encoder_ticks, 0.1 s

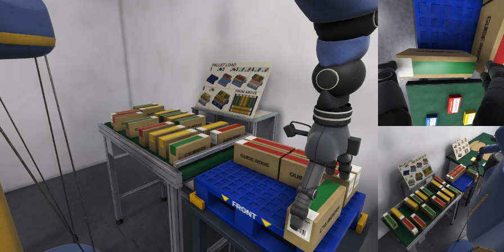R joints 98 120 -131 85 -49 -1 83, 132 -979 82, 11 -5 -99, 88 -45 12, 152, tips 0 -108 166, 15 106 168, -15 106 168. Torso joints 920. Base. Camera -344 -879 372, 87 39 -30, 41 -91 -2
3167,3415,555,3019,1492,2039,2993,152,0,-108,166,15,106,168,-15,106,168,920,0,0,2048

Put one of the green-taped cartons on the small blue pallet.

3183,3410,551,3010,1497,2039,2990,152,0,-108,166,15,106,168,-15,106,168,920,0,0,2048
